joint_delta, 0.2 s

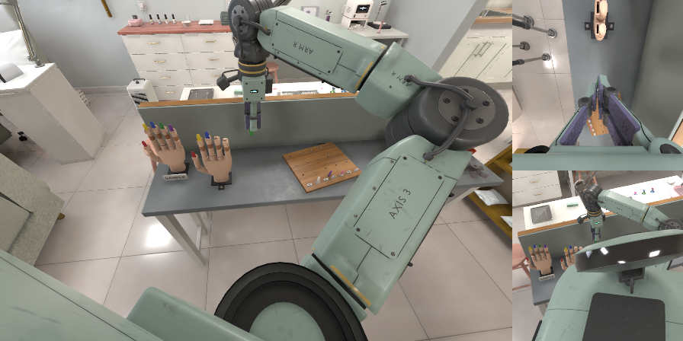R joints 30 114 -75 98 -64 101 -43, 652 197 247, 0 0 -100, 89 45 0, 1. Torso joints 619. Base. Camera 229 27 565, 62 23 -75, 35 -93 0

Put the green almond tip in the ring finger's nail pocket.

R424533498471528505567499 B500500500
